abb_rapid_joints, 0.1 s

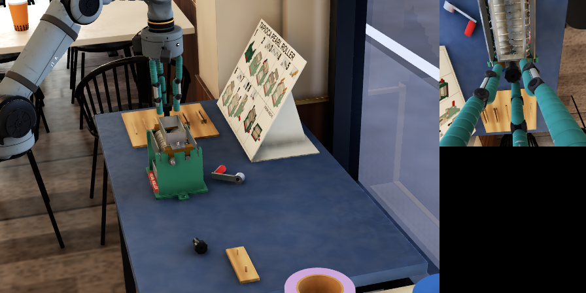R joints 23 -55 40 63 -27 91 -122, 580 181 181, 0 0 -100, -80 -61 0, 36. Torso joints 723. Base. Camera 317 -1519 880, 21 88 -43, 97 -24 -4
MoveAbsJ [22.8,-55.3,40.2,63.3,-26.8,91.4,-121.9], vmax, fine, tool0;
g_MoveTo 35.5;
Set_torso [723.1];
Set_base [0.0,0.0,0.0];

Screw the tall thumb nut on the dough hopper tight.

MoveAbsJ [21.6,-53.9,39.6,64.5,-26.7,90.9,-148.9], vmax, fine, tool0;
Set_base [0.0,-0.2,0.0];
